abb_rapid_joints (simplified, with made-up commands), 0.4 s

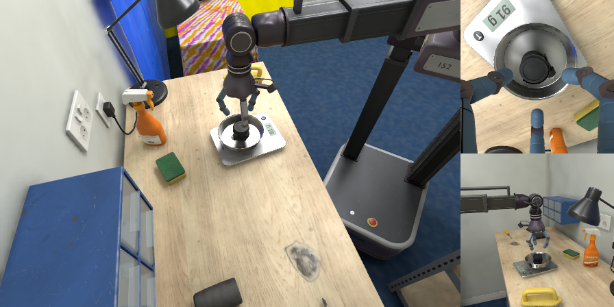R joints 49 112 112 1 -88 -34, 494 -504 134, 3 -1 -100, 96 -26 3, 66, tips 0 -41 146, 35 21 146, -35 20 146. Torso joints 760. Camera 958 -187 693, -47 -38 -80, -54 84 -8
MoveAbsJ [48.9,112.1,112.1,0.8,-88.2,-33.6], v10, fine, tool0;
g_MoveTo 65.7;
Set_thumb [0.0,-40.8,146.5];
Set_index [35.5,20.7,146.1];
Set_middle [-35.2,20.5,146.2];
Set_torso [759.7];

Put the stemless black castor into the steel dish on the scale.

MoveAbsJ [48.9,112.4,112.4,0.7,-88.3,-33.6], v100, fine, tool0;
g_MoveTo 66.0;
Set_thumb [0.0,-40.6,146.6];
Set_index [35.8,20.8,146.1];
Set_middle [-35.3,20.9,146.1];
Set_torso [799.3];
